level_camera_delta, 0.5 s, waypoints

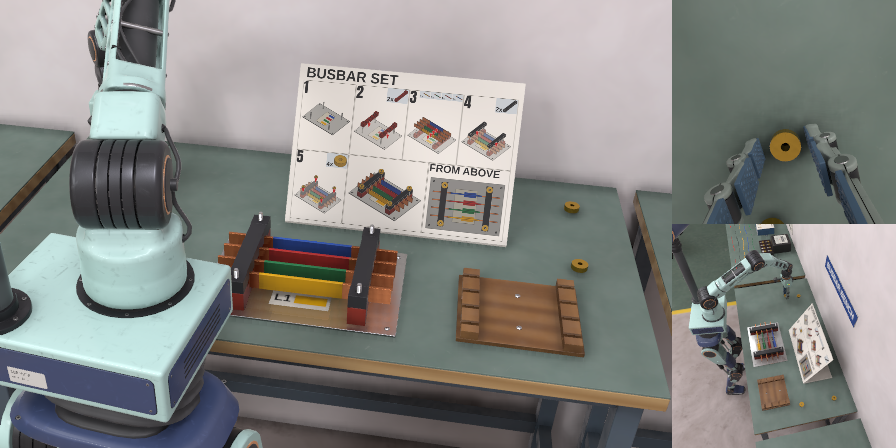R -390 835 1412, 0 100 0, -100 0 -2, 44. Base. Camera 860, 2 55 84, 100 -3 0

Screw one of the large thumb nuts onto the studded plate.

R500500500500500500472 B500500500
